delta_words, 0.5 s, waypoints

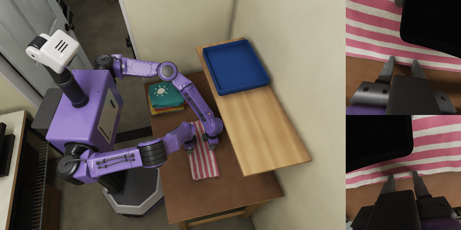R -13 1194 513, 2 100 0, 17 0 -99, 45. L 107 1195 533, -2 100 -1, -17 0 99, 44. Base. Camera 1223, -7 85 52, 100 8 0

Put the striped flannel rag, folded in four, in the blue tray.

R down 12 near 2 tipaway 0 L left 5 down 13 near 1 ccw 1 B500500500
